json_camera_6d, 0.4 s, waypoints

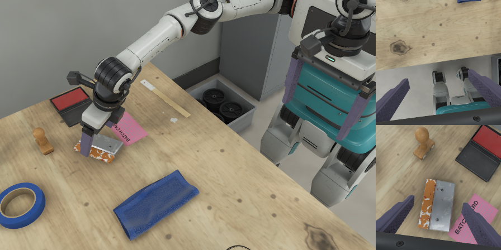R -248 32 891, -35 53 77, 39 -67 64, 104. L 267 -23 688, 0 69 72, -62 -57 54, 128. Camera 720, 0 -69 -72
{"right": {"position": [-0.248, 0.032, 0.891], "rotation": [-0.854, -0.520, -0.024, 0.388, -0.666, 0.637], "gripper": 0.104}, "left": {"position": [0.267, -0.023, 0.688], "rotation": [-0.782, 0.448, -0.432, -0.623, -0.568, 0.538], "gripper": 0.128}}

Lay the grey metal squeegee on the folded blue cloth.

{"right": {"position": [-0.250, 0.055, 0.916], "rotation": [-0.852, -0.522, -0.023, 0.390, -0.665, 0.637], "gripper": 0.104}, "left": {"position": [0.267, -0.022, 0.688], "rotation": [-0.782, 0.449, -0.432, -0.623, -0.568, 0.538], "gripper": 0.128}}
